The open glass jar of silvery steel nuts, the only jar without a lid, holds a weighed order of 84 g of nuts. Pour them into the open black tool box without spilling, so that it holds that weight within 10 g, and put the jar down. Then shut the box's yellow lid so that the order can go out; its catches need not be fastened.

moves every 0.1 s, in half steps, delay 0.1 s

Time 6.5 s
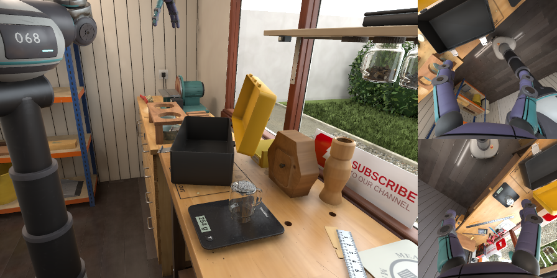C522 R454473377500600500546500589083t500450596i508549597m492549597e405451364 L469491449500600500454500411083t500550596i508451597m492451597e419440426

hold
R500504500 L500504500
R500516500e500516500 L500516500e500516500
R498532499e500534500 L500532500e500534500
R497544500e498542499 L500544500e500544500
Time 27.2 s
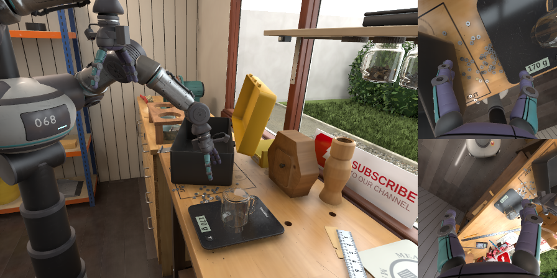C522 R455521377500600500546500589083t500450596i508549597m492549597e404496363 L506589414530595494478500402083t500550596i508451597m492451596e449514415

R497526500e504544508 L500526500e496532499
Le496518499
hold
hold
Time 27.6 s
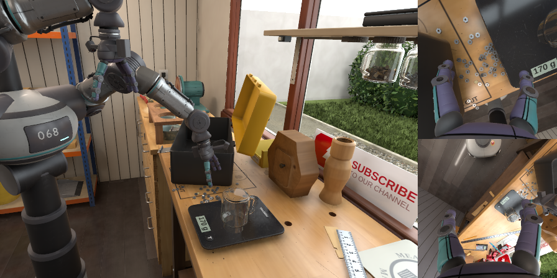C522 R454526377500600500546500589083t500450596i508549597m492549597e405504364 L506593414530595494478500402083t500550596i508451597m492451596e448521415

hold
hold
L497502500500504500500t500498500i500502500m500502500
R500500500 L494504501502510501500t500495500i500505500m500506500
L492508501503520502500t500492499i500508499m500509499
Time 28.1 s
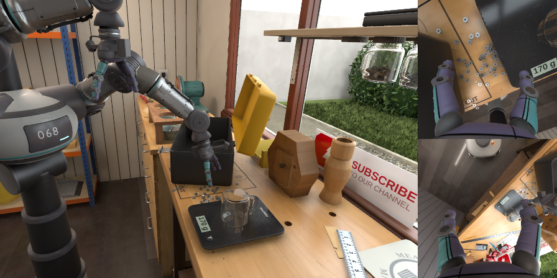C522 R454526377500600500546500589083t500450596i508549597m492549597e405504364 L506594414530595493477500403083t500549596i508451597m492451596e448520415

L490510500505528503500t500490496i500510496m500510496
L489510502507532505500t500489492i500510492m500510492
L489512502508534506500t500491491i500511490m500511490
L488512504508534506500t500491491i500510491m500510491
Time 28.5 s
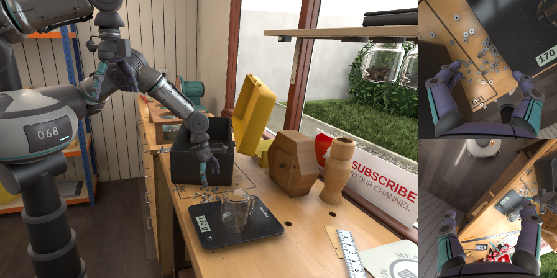C522 R454526377500600500546500589083t500450596i508549597m492549597e405504364 L504595414526596491459503409063t500538593i508463594m492464593e449520417

L487512501505534506500t500491495i500510495m500510495
L487512501505534506500t500490497i500510497m500510498
L487514501507534505500t500491499i500510499m500511499
L487512501507534505500t500491499i500505499m500505499
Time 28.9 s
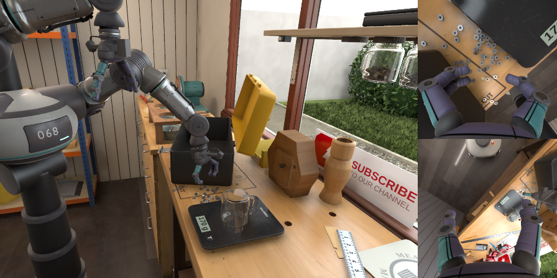C522 R454526377500600500546500589083t500450596i508549597m492549597e405504364 L502598415519598490437505423039t500527585i508476585m492476585e451520419

L488512504507534505500t500495500i500505500m500505500
L489512502507536505500t500499500i500504500m500503500
L487512501508536506500t500501500
L487512501508534506500t500498500
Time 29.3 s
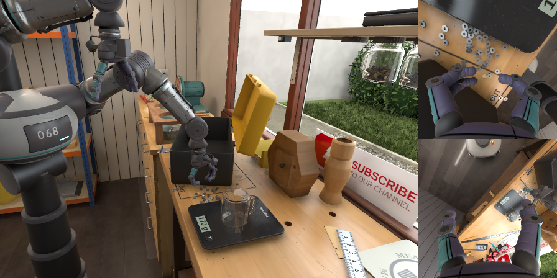C522 R454526377500600500546500589083t500450596i508549597m492549597e405504364 L499601415513599491419506442025t500519584i508483585m492483585e452521421

L487512501507534505500t500499500
L489512502505534506500t500496499i500504499m500504499
L489512502505534506500t500499500i500501500m500501500
L487512501507534505500t500498499i500501499m500501499
